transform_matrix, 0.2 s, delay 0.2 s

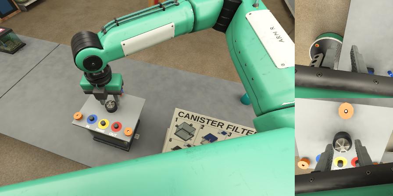R 409 66 225, 0 -1 -100, -23 -97 1, 43. L 401 504 316, -1 0 -100, 88 -48 -1, 28. Base. Camera 125 -10 637, 55 -11 -83, -19 -98 0
right matrix: 0.974 -0.227 0.002 0.409 -0.227 -0.974 -0.008 0.066 0.004 0.008 -1.000 0.225; gripper: 0.043
left matrix: 0.477 0.879 -0.011 0.401 0.879 -0.477 0.004 0.504 -0.002 -0.012 -1.000 0.316; gripper: 0.028
base: 0.000 0.000 0.000

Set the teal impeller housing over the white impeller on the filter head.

right matrix: 0.981 -0.196 -0.006 0.411 -0.196 -0.981 -0.005 -0.028 -0.005 0.006 -1.000 0.254; gripper: 0.074
left matrix: 0.477 0.879 -0.011 0.401 0.879 -0.477 0.005 0.503 -0.001 -0.012 -1.000 0.317
